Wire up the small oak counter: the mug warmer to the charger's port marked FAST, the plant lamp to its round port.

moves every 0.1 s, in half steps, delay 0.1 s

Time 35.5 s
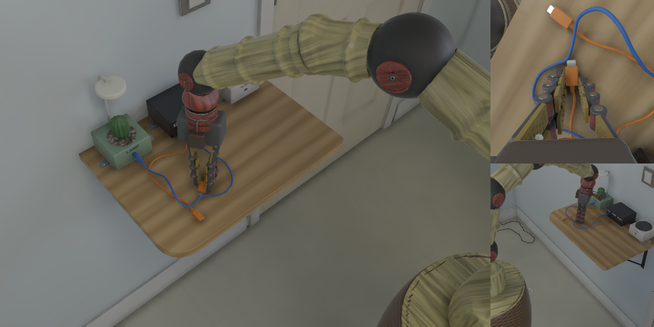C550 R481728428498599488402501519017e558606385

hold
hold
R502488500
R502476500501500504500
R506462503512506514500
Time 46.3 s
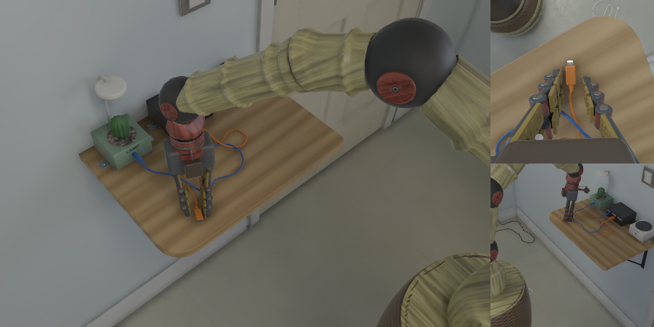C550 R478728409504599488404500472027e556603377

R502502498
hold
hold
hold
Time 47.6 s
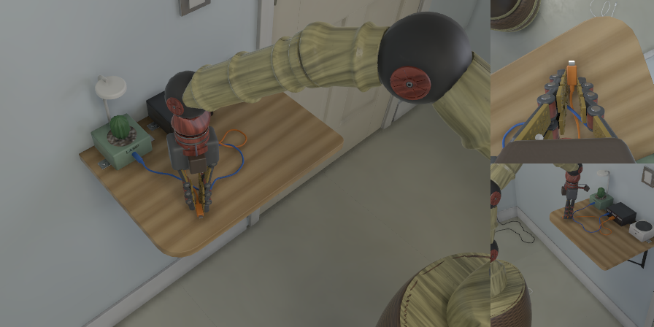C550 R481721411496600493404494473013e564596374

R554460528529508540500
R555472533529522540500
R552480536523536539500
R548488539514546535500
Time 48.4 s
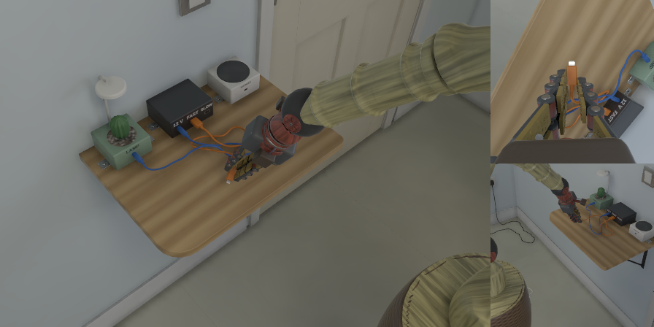C550 R501714427457585529417450524013e595585361

R538494548478560518500
R536496549478560518500
R534498549478560518500
R532498549480560521500
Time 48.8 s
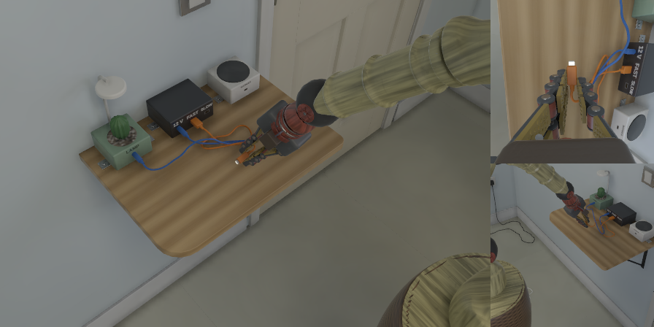C550 R508714438459585534445448565013e596585364

R532498549480560521500
R529500550480560521500
R527500552480560523500
R525500553478560520500
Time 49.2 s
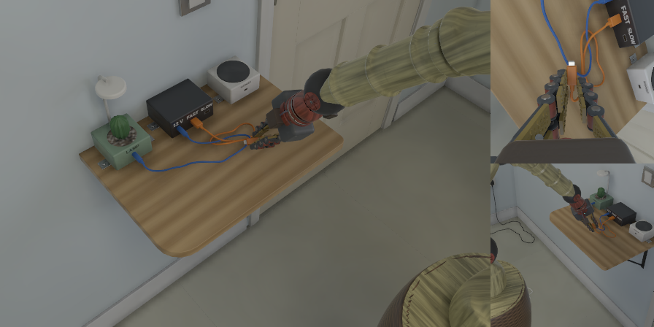C550 R514715450462584538494457590013e595586368

R523500553476560518500
R520502557473558513500
R516500558472558511500
R511500559470558507500
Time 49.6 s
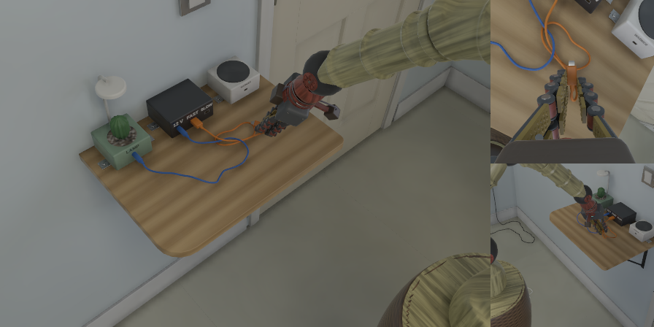C550 R517715461469588535532475591013e591587376

R509502561469556502500
R504504564468552498500
R500506567467548494500
R493510570470536488500
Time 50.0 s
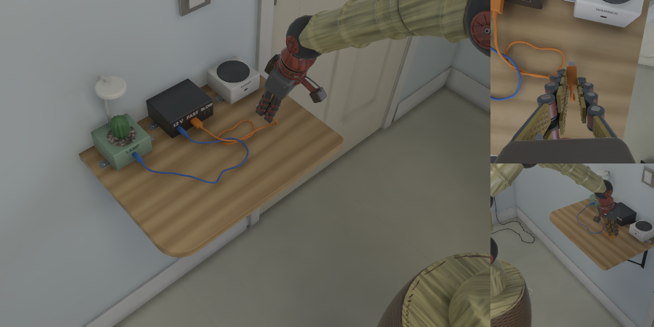C550 R517717477484597519568497573013e583593391

R487516569476522487500
R483518560483510491500
R481516547493502495500
R484510532498500498500
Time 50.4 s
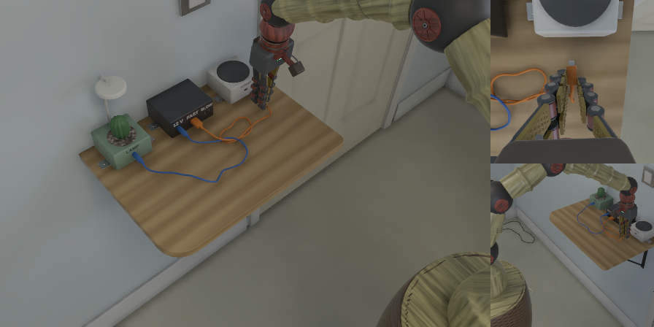C550 R512722490492599508573500568013e574605406

R488504518
R495500507
R500498502
hold
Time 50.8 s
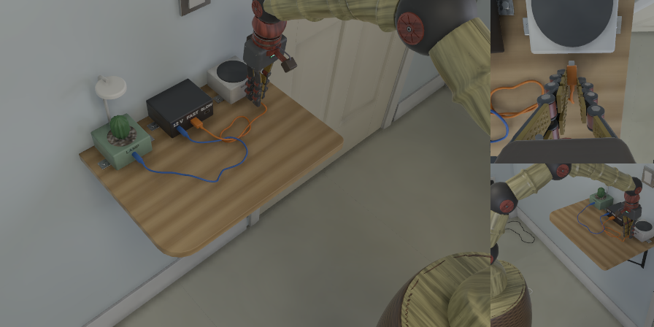C550 R511723491492599509573500568013e573607409

hold
hold
hold
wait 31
R502496502
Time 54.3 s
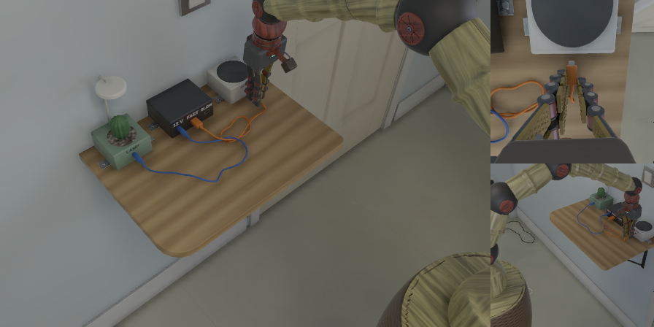C550 R511723491492599509573500568013e573607409

R499496506
R499496508500502502500
R497496507
R497496507
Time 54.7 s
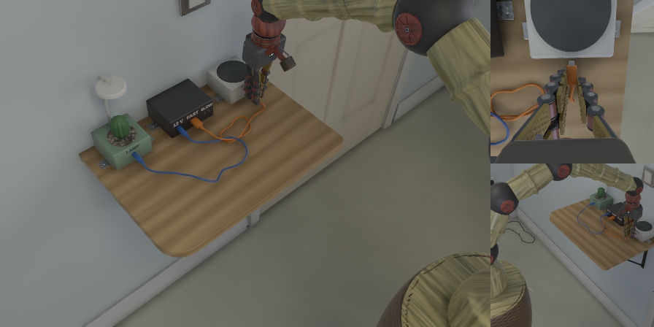C550 R510723493491599508574501568013e572608410

R497496506
R497496506
R497494506502500500500
R497494506
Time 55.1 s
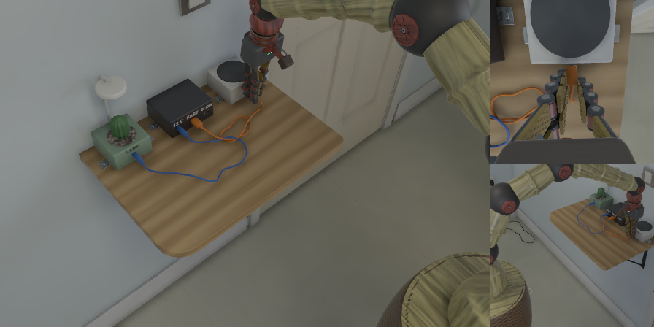C550 R509723494492599508574500568013e571609411

R495494507
R492494511
R492494511
R492494513
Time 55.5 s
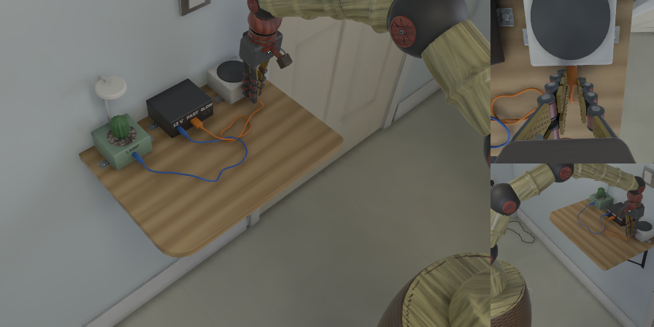C550 R509723494493599508574500568013e570611412

R490494512
R492494511
R494494509
R497494506
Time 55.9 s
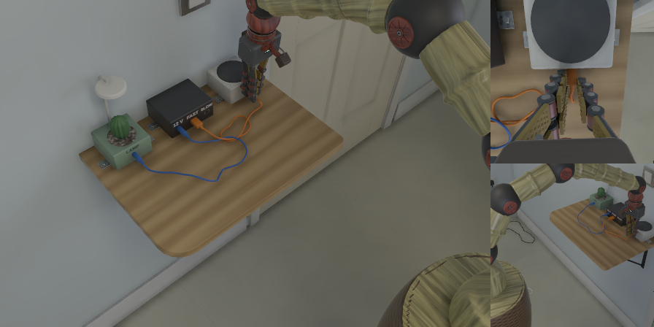C550 R508723495493599508574500568013e570611412

R500494500
R502494498
R505496495
hold
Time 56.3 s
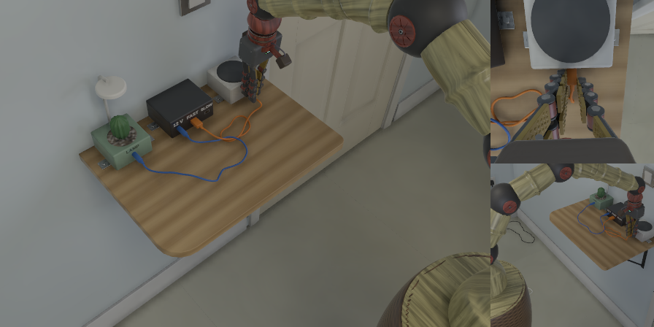C550 R508723495492599509574500568013e571610411

hold
R505496497500500500513
hold
hold
hold
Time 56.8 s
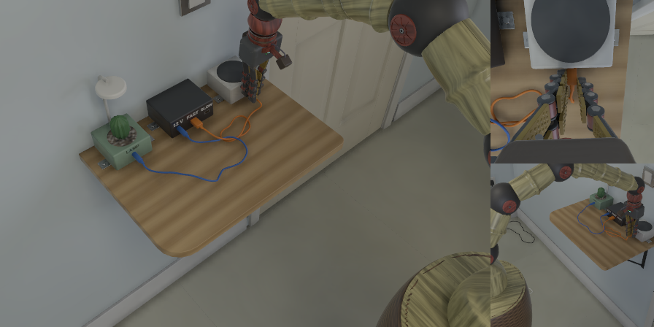C550 R508723495492599509574500568014e571609411

hold
R505496497
hold
hold
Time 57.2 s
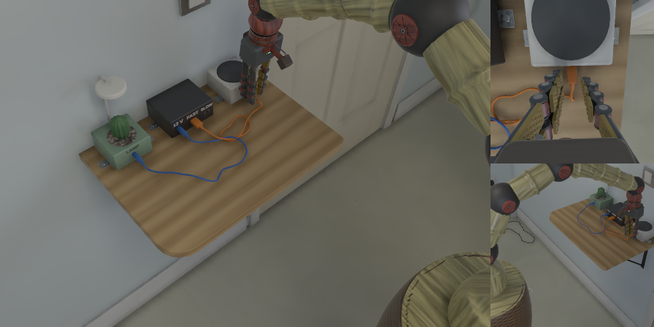C550 R508723494492599509574500568026e571609410

R502496500
R502486498
R505474495
R509456485503500505500
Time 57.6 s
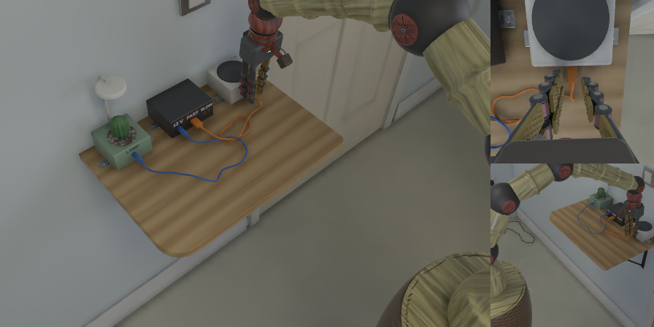C550 R509720494492599509574500568026e572608410

R513440476509500508500
R513428464518500513500
R509426451525500521519
R505430440528500524500
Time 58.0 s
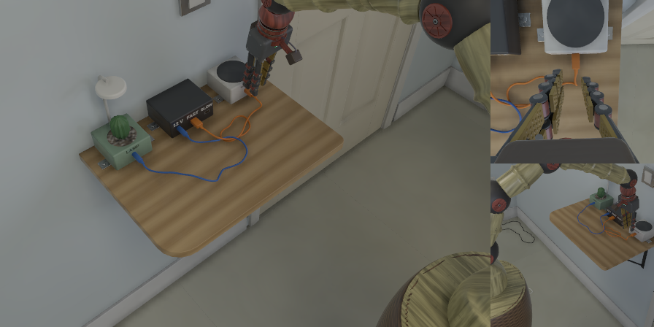C550 R510707487481596521574499568026e581594395

R502434437528500524500
R499442439526500523500
R498450443523500521500
R505458452517500515500
